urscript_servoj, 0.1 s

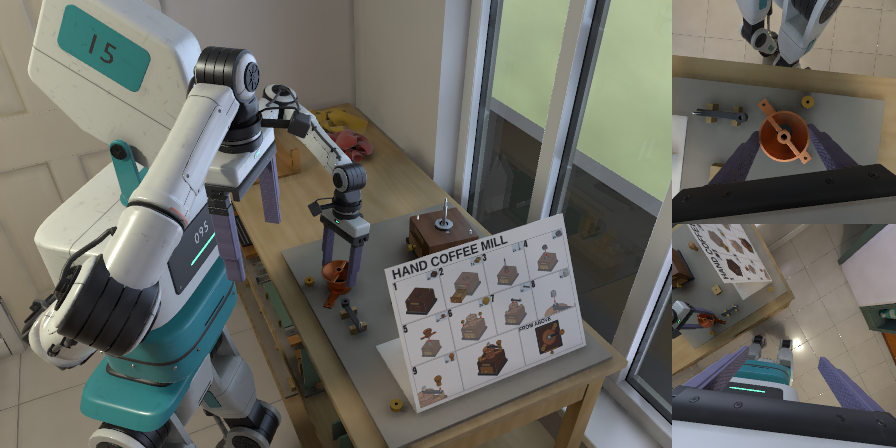R joints 133 23 -74 93 -45 115 -94, 294 -83 484, 0 0 -100, 0 -100 0, 128. L joints 92 89 -110 128 89 -75 -87, 283 337 63, -10 -15 -98, -81 58 -1, 86. Torso joints 375. Base. Camera 615 -675 1001, -25 76 -60, 96 28 -4
servoj([2.3143, 0.4085, -1.2953, 1.6216, -0.7783, 2.0110, -1.6397]) # right
rq_move(0) # right
servoj([1.6102, 1.5454, -1.9221, 2.2391, 1.5569, -1.3092, -1.5228]) # left
rq_move(83) # left
set_torso([0.375])
set_base([0.000, 0.000, 0.0000])

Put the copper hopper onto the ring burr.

servoj([2.3144, 0.4090, -1.2951, 1.6225, -0.7781, 2.0108, -1.6393]) # right
servoj([1.6206, 1.5515, -1.9081, 2.2445, 1.5705, -1.3290, -1.5237]) # left
rq_move(97) # left
set_base([0.000, 0.000, -0.0001])
